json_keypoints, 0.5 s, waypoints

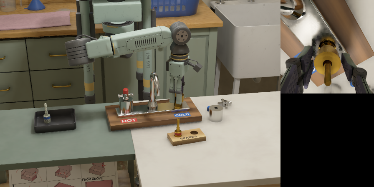R 568 194 78, 0 0 -100, -86 52 0, 49. Camera 2087 -123 838, -89 10 -44, 12 99 -2
{"arm": {"points": [567.3, 193.8, 198.1, 597.1, 175.9, 78.2, 538.3, 211.4, 78.0]}}

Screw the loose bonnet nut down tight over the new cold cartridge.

{"arm": {"points": [567.4, 193.4, 198.3, 597.0, 211.1, 78.4, 538.1, 175.8, 78.3]}}
